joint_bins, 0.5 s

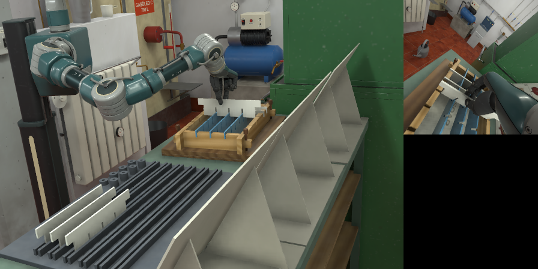R joints 70 40 -52 80 93 -79 -38, 613 -120 126, 2 3 -100, 32 95 4, 0, tips 15 39 124, 24 53 125, 6 54 125, -10 43 56, -22 42 51. Torso joints 659. Base. Camera 719 -1637 551, -11 94 -34, 99 9 -7

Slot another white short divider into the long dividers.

123 128 128 128 126 132 126 1 128 128 128 128 128 128 128 128 128 128 128 128 128 128 128 128 128 128 128
